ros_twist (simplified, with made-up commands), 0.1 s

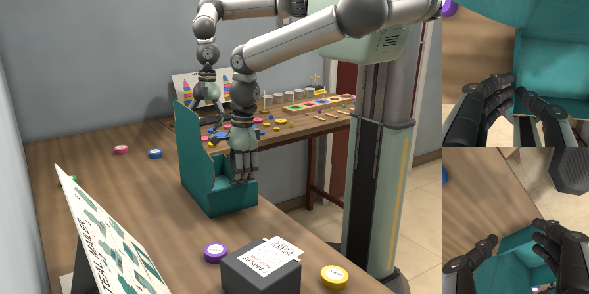R 525 -178 156, 14 9 -99, -85 53 -8, 52, tips 0 -36 145, 23 34 147, 0 34 147, -23 34 147. L 577 126 102, 11 0 -99, -4 -100 0, 0, tips 0 9 145, 23 -10 146, 0 -8 146, -23 -9 147. Base. Camera 1042 947 566, -42 -83 -37, -88 47 -5

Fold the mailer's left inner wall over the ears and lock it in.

right_twist: {linear: {x: 0.000, y: 0.000, z: 0.000}, angular: {x: 0.00, y: 0.00, z: 0.00}}
right_gripper: {position: 0.053}
right_thumb: {thumb_x: 0.000, thumb_y: 0.000, thumb_z: 0.000}
right_index: {index_x: 0.000, index_y: 0.000, index_z: 0.000}
right_middle: {middle_x: 0.000, middle_y: 0.000, middle_z: 0.000}
right_ring: {ring_x: 0.000, ring_y: 0.000, ring_z: 0.000}
left_twist: {linear: {x: -0.003, y: -0.001, z: -0.041}, angular: {x: 0.00, y: 0.00, z: 0.00}}
left_gripper: {position: 0.000}
left_thumb: {thumb_x: 0.000, thumb_y: 0.000, thumb_z: 0.000}
left_index: {index_x: 0.000, index_y: 0.000, index_z: 0.000}
left_middle: {middle_x: 0.000, middle_y: 0.000, middle_z: 0.000}
left_ring: {ring_x: 0.000, ring_y: 0.010, ring_z: 0.002}
cmd_vel: {linear: {x: 0.000, y: 0.000}, angular: {z: 0.00}}
